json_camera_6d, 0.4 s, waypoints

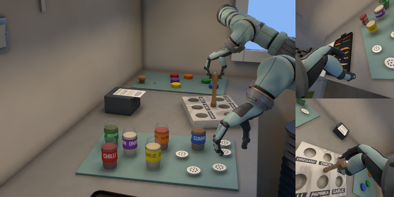R 253 -86 1301, 1 94 35, -91 -14 40, 23, tips 9 20 104, 20 56 105, 6 56 105. L 199 115 819, 0 94 35, 93 -13 33, 55, tips 12 -5 104, 20 -73 106, 5 -73 105. Base. Camera 530, -1 -94 -35
{"right": {"position": [0.253, -0.086, 1.301], "rotation": [-0.423, 0.316, -0.849, -0.906, -0.141, 0.399], "gripper": 0.023, "thumb": [0.009, 0.020, 0.104], "index": [0.020, 0.056, 0.105], "middle": [0.006, 0.056, 0.105]}, "left": {"position": [0.199, 0.115, 0.819], "rotation": [-0.356, -0.323, 0.877, 0.934, -0.126, 0.333], "gripper": 0.055, "thumb": [0.012, -0.005, 0.104], "index": [0.020, -0.073, 0.106], "middle": [0.005, -0.073, 0.105]}, "base": [0.000, 0.000, 0.000]}

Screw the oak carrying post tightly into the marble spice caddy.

{"right": {"position": [0.253, -0.085, 1.299], "rotation": [0.151, 0.341, -0.928, -0.988, 0.061, -0.139], "gripper": 0.029, "thumb": [0.010, 0.018, 0.104], "index": [0.020, 0.059, 0.105], "middle": [0.005, 0.058, 0.105]}, "left": {"position": [0.200, 0.115, 0.819], "rotation": [-0.357, -0.320, 0.878, 0.934, -0.131, 0.332], "gripper": 0.055, "thumb": [0.013, -0.005, 0.105], "index": [0.020, -0.073, 0.105], "middle": [0.005, -0.074, 0.105]}, "base": [0.000, 0.000, 0.000]}
